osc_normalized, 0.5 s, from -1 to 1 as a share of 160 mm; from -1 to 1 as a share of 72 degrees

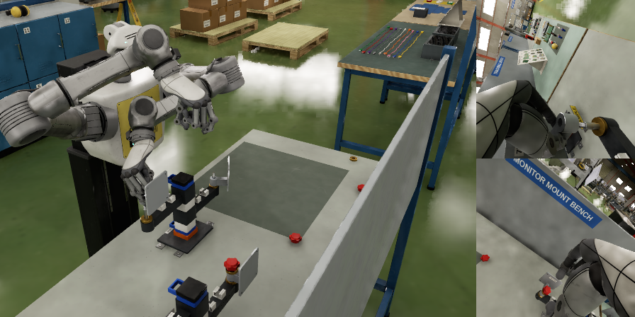R 564 -278 444, 0 -1 -100, 100 0 0, 22, tips 15 24 122, 17 78 123, 7 47 80, -11 43 71. L 468 -363 258, 51 1 -86, -5 100 -2, 3, tips 17 -38 133, 17 -66 135, 7 -49 67, -11 -47 60. Base. Camera 1164 -1092 940, -44 75 -50, 86 51 1

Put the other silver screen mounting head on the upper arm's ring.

[0.000, 0.001, 0.000, 0.000, 0.000, 0.000, 0.58, 0.000, 0.000, 0.000, 0.000, 0.000, 0.000, 0.000, 0.000, 0.000, 0.000, 0.000, 0.000, 0.003, 0.009, -0.104, 0.008, -0.006, 0.019, 1.00, -0.007, 0.001, 0.003, 0.000, 0.000, 0.000, 0.000, 0.000, 0.000, 0.000, 0.000, 0.000, 0.000, 0.000, 0.000]
